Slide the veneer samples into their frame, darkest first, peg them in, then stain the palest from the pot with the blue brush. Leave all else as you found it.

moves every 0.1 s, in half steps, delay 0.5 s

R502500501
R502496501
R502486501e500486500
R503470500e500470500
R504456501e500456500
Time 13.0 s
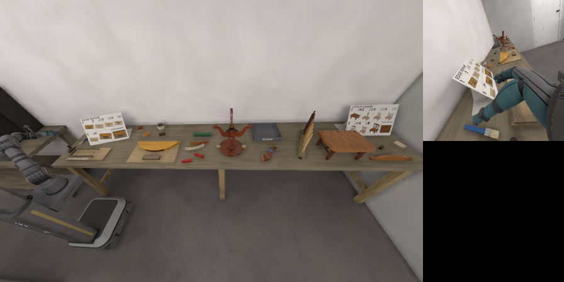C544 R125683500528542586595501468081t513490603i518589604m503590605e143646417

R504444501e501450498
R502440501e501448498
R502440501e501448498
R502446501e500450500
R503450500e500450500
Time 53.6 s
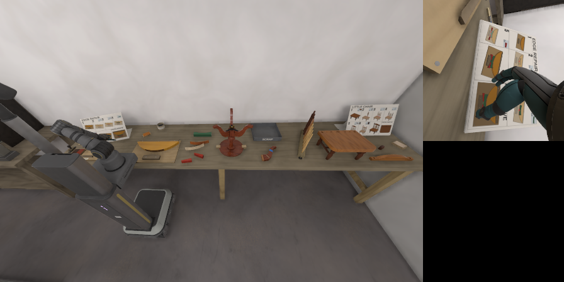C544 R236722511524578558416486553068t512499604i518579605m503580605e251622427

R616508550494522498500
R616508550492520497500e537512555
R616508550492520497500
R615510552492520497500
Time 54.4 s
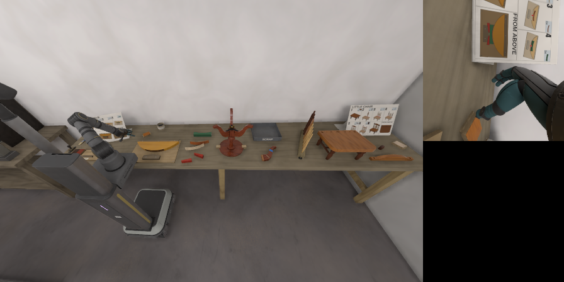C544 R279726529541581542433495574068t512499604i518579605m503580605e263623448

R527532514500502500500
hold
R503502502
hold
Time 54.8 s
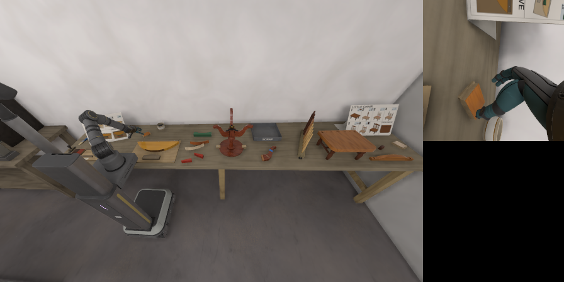C544 R299729538546582534442500581068t512499604i518579605m503580605e271626459

hold
hold
hold
R501500498
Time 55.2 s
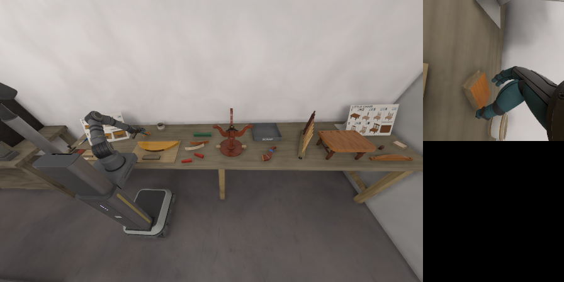C544 R304734540547582533443500582068t512499604i518579605m503580605e275632464

R500500497
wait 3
R503520500500502500500
R503538500
R500536500
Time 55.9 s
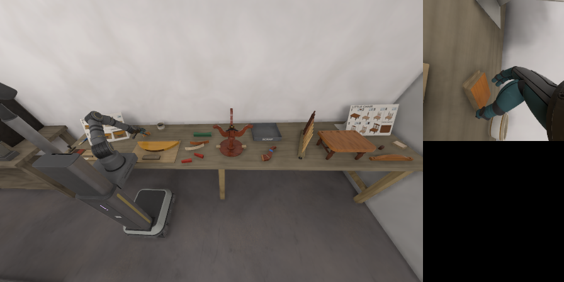C544 R304734540547582533443500582068t512499604i518579605m503580605e274632464

hold
R500502500
hold
hold
Rt500505500i500494500m500495500
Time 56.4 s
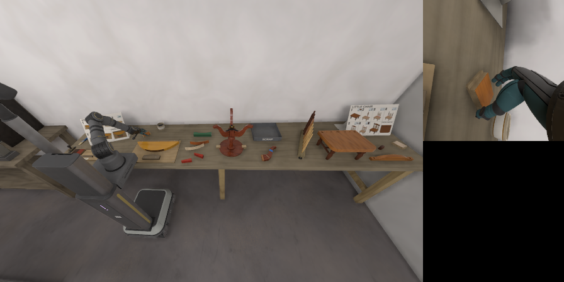C544 R304738540547582532444500583068t512499604i518579605m503580605e273635465

hold
Rt500505500
Rt500505500i500494500m500495500
Rt500505500i500494500m500495500
Rt500505500m500495500
Rt500504500i500495500m500495500
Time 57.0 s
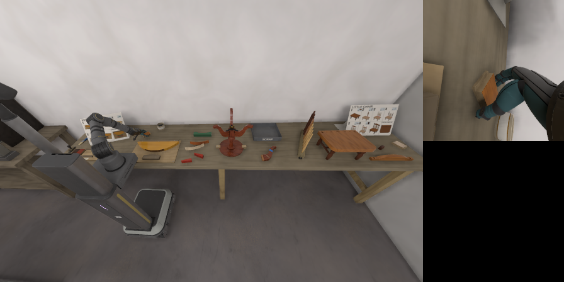C544 R304740540547582532444500583066t512500604i518578605m503579605e273637466

Rt500499500i499500500m500495500
Rt500499500m500495500
Rt500506500i500497500m500499500
Rt501515499i500492499m500498499
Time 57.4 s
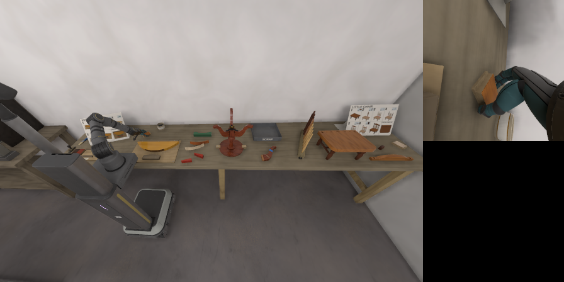C544 R304740540547582532444500583051t513507604i518570605m503572605e273637466

Rt501520498i500489499m500497499
R500486500m501495499
R497464498t501518498i500488499m501493499
R476450486500494500500
R445454466500486500500
R415466450500478500500
R399476439500474500500
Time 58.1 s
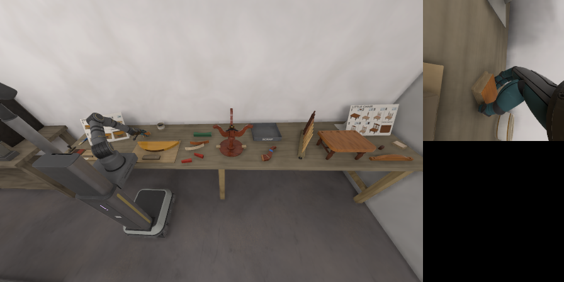C544 R304740540548582532444500583047t513508604i518568605m503569605e273637466

R392480434500472500500e459466440
R391482433500472500500e460470438
R389484432499472502500e465472439
R390488430499472502500
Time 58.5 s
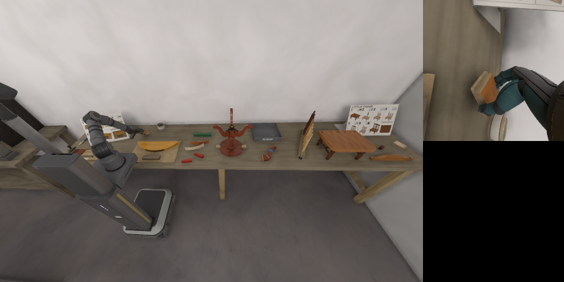C544 R298732536546582535439500579047t513509605i518568605m504568605e271628459

R392490431500472500500
R392492431500470500500
R391496429500470500500
R392496427499470502500
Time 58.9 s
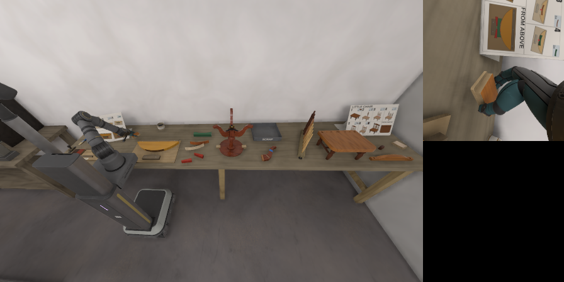C544 R280728526540582542428500569047t513509605i518568605m504568605e265623451

R395498426498470499500
R395498426500468500500
R396500425500468500500
R399502421499466502500
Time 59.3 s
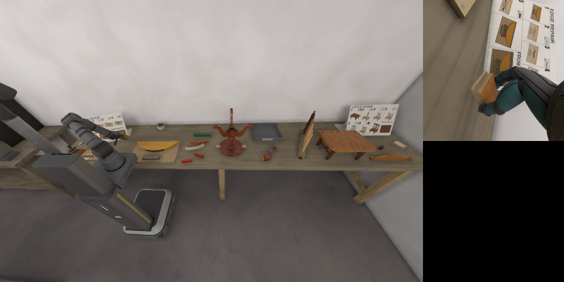C544 R259727513532582548416500555047t513509605i518568605m504568605e260619440

R401504418499466502500
R405508419499466502500e484508460
R419518428500472500500
R438534449500480500500t502518498
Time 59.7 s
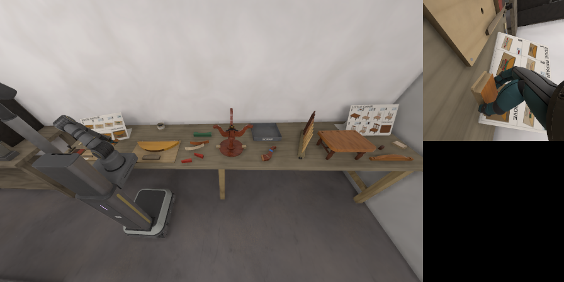C544 R238726499522582553407500537047t513509605i518568605m504568605e257617430

R464536472500488500500
R485524490
hold
R502500501
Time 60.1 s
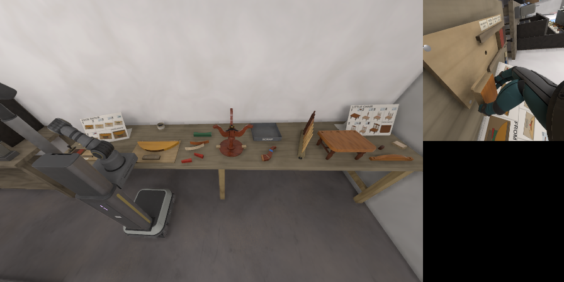C544 R219727485509582557401500517047t513509605i518568605m504568605e254617422

hold
hold
hold
hold
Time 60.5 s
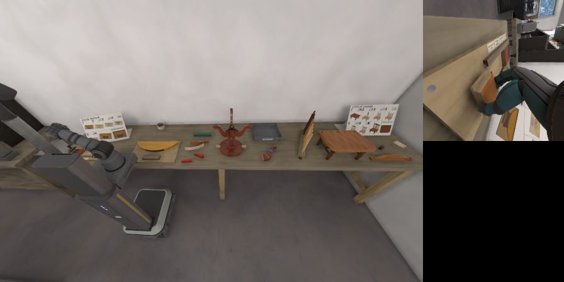C544 R210733477504582558400500507047t513508605i518568605m504568605e249623419

R502498504
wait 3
R493510503497500500500
R483520503494500501500
R471520504
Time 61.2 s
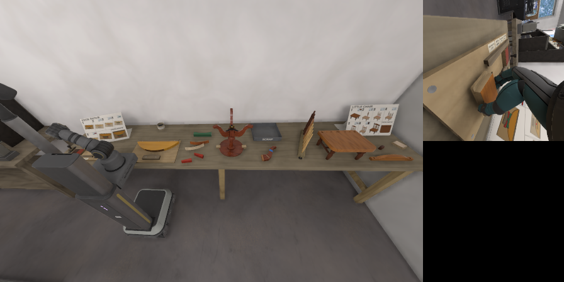C544 R210733478504582557400500507047t513508605i518568605m504568605e249623420

R462510505
R458502505
R459502503
R472502502
Ri500491499m500497500
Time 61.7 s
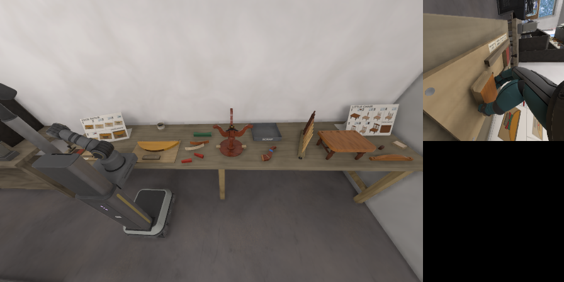C544 R209735478504583556400500507047t513508605i518568605m504568605e248624421

hold
hold
R477502506
R451500507
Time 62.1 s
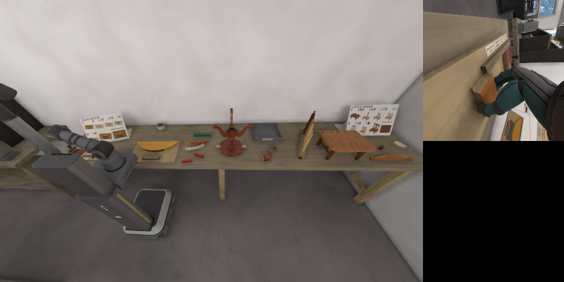C544 R202736478504583555400500507047t514507605i518566605m504566605e247627421

R424500508
R409500507i499495499m500497499
R417500507
R431500505
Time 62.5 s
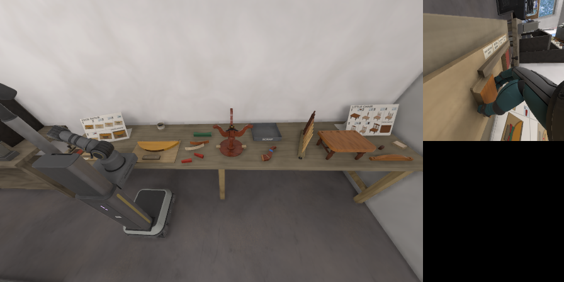C544 R200736478504583555400500507047t513507605i518566605m504567605e246627421

R458500505
Rt501519498i500490499m500495499
hold
hold
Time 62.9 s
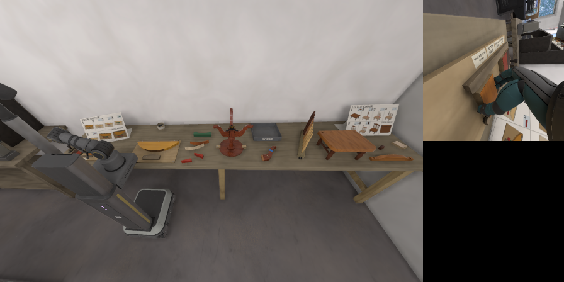C544 R188736479504583555400500507047t514507605i518566605m504567606e244632420

R500496503500500507500t501514499i500492499m500496499
R500494503500500517500t500505500i500497500m500498500
R499490502500500527500t500499500i500501500m500501500
R499488502503500534500t500499500m500501500
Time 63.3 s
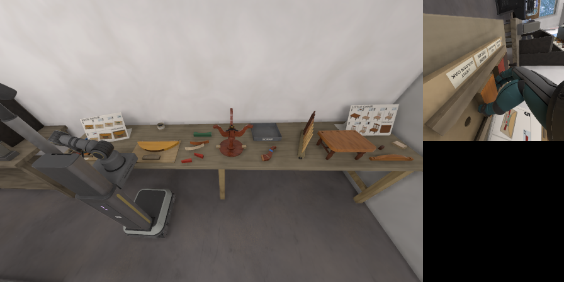C544 R178736480504583555400500507047t513508605i517567605m504567605e241636419

R497488500503500534500t500499500i500502500m500502500
R497490500502500528500t500498500i500503500m500503500
R489494502502500518500t500495500i500507500m500507500
R476496503t500496500
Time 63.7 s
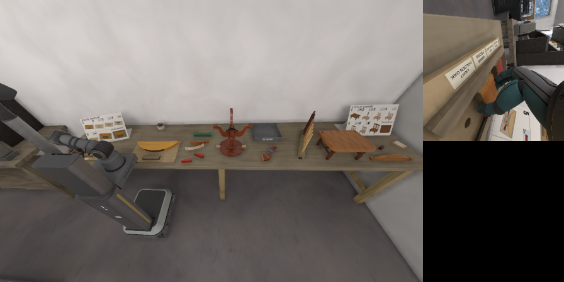C544 R178735480499583555400494507048t513507605i518567605m504568606e242636420

R468498504
R469498503
R479498502
hold
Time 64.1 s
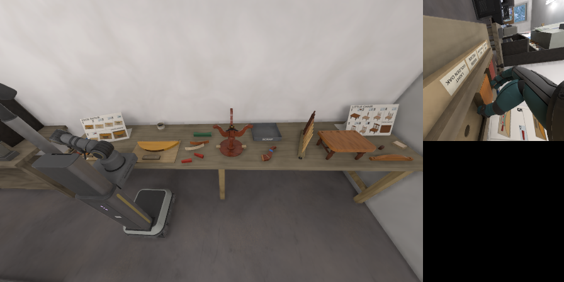C544 R177733480483581557403475507053t513505605i518570605m504570606e242636421

hold
hold
R510474502t500502500
R519446504497502500500
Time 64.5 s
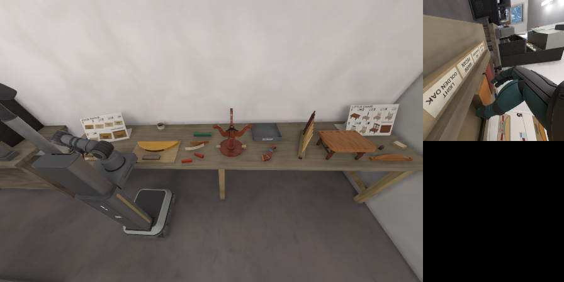C544 R171733480482580557404473507062t513501605i518575605m504575605e241639422

R530416509491508499500
R534402514485512497500
R530406516483514496500
R524422514486512495500
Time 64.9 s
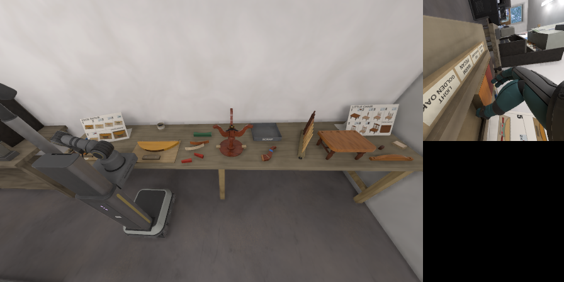C544 R170733480482580557404473507062t513501605i518575605m504575605e241639422

R516454509
hold
R503496502
hold
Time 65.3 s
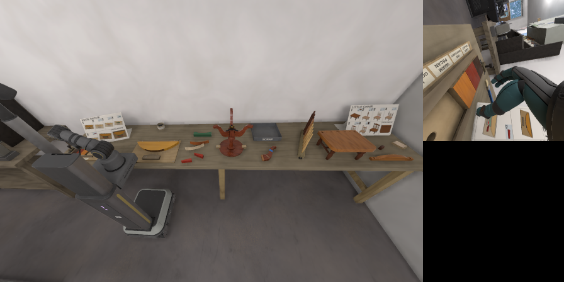C544 R175718482485583553404475513060t513502605i518575605m504575605e246627422

hold
R502498501
R501492508499504504500
R504482522498510510500
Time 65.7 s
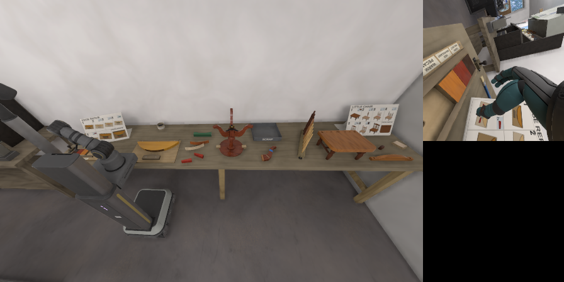C544 R178710483489586550404477518060t513502605i518575605m504575605e252619422

R507470542496518517500e510494517
R513458561496528524500e516490529
R521444581495538531500e524486536
R533430599496546537500e530482541
R552420617494554540500e537480545
R576412632495564543500e544478545
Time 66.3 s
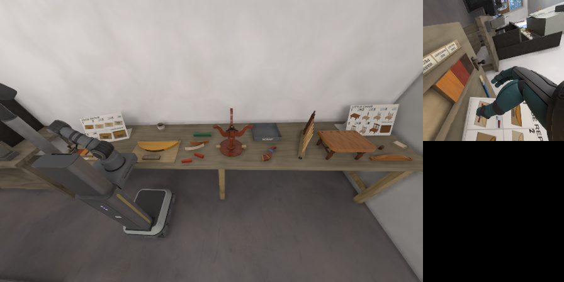C544 R178709484488586550405475521060t513502605i518575605m504575605e253619422

R601410637493572541500e551478546
R627410636492580539500e557476540
R647406625490584539500e565474536
R657396610487582540500e574470527
